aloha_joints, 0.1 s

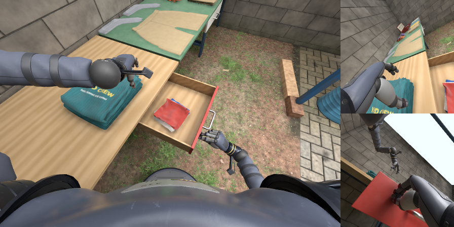R joints -14 19 -3 70 140 -83 -129, 349 -162 732, 44 85 -31, 14 27 95, 0, tips 14 41 124, 23 48 124, 6 50 125, -9 41 60, -21 40 54. L joints 99 48 -109 130 30 -76 96, 526 149 991, 31 1 -95, -95 -1 -31, 80, tips 15 1 124, 24 -94 125, 6 -94 125, -10 -40 66, -21 -39 59. Torso joints 685. Base. Head 0 60. Camera 115 -2 1380, 50 0 -87, 0 -100 0
[1.730, 0.840, -1.903, 2.272, 0.527, -1.327, 1.681, 0.83, 0.015, 0.001, 0.124, 0.024, -0.094, 0.125, 0.006, -0.094, 0.125, -0.010, -0.040, 0.066, -0.021, -0.039, 0.059, -0.238, 0.340, -0.053, 1.222, 2.449, -1.446, -2.254, 0.00, 0.014, 0.041, 0.124, 0.023, 0.048, 0.124, 0.006, 0.050, 0.125, -0.009, 0.041, 0.060, -0.021, 0.040, 0.054, 0.685, 0.000, 0.000, 0.000, -0.001, 1.047]

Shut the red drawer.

[1.729, 0.842, -1.904, 2.268, 0.527, -1.322, 1.678, 0.83, 0.015, 0.001, 0.124, 0.024, -0.094, 0.125, 0.006, -0.094, 0.125, -0.010, -0.040, 0.065, -0.021, -0.039, 0.060, -0.226, 0.322, -0.063, 1.225, 2.436, -1.423, -2.255, 0.00, 0.015, 0.045, 0.123, 0.023, 0.048, 0.124, 0.006, 0.049, 0.124, -0.010, 0.041, 0.060, -0.020, 0.040, 0.055, 0.685, 0.000, 0.000, 0.000, -0.001, 1.047]
